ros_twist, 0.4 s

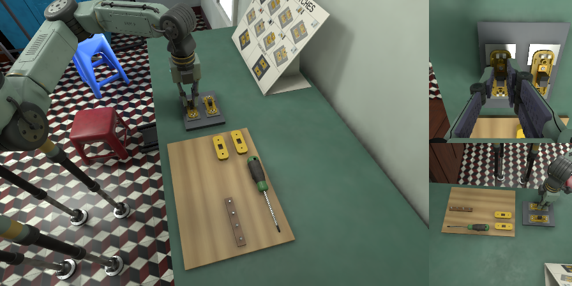R 619 189 54, 0 0 -100, 99 13 0, 18. Camera 651 -358 552, 5 58 -81, 99 -11 -2

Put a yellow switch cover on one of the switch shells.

twist: {linear: {x: 0.032, y: -0.075, z: 0.051}, angular: {x: 0.00, y: 0.00, z: 0.00}}
gripper: {position: 0.041}
